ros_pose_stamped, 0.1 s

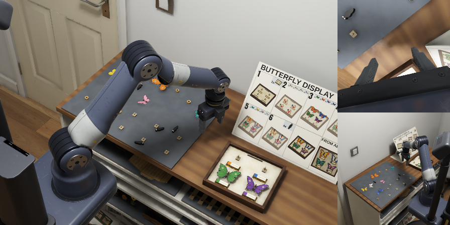R 526 -252 87, 0 0 -100, 94 -34 0, 77. Base. Camera -619 -777 1443, 59 37 -72, 55 -83 3
pose: {position: {x: 0.5257, y: -0.2521, z: 0.0867}, orientation: {x: -0.818, y: -0.575, z: -0.001, w: 0.001}}
gripper: {position: 0.0767}
base: {forward: 0.0000, left: 0.0000, turn_left: 0.000}

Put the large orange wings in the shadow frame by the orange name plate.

pose: {position: {x: 0.5506, y: -0.2043, z: 0.0870}, orientation: {x: -0.736, y: -0.677, z: -0.006, w: -0.001}}
